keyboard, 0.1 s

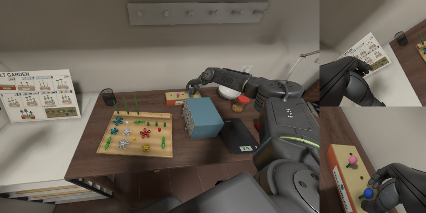R 211 489 611, 0 100 1, -58 -1 81, 33, tips 13 16 105, 20 62 106, 5 62 106, -8 33 55, -18 32 50. L -458 241 179, 0 100 0, 36 0 -93, 81, tips 13 10 103, 18 -89 104, 3 -90 105, -11 -90 102, -24 -88 86. Base. Head -21 46. Camera 594, 0 72 70, 100 0 0

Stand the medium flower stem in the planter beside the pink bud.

R> r4
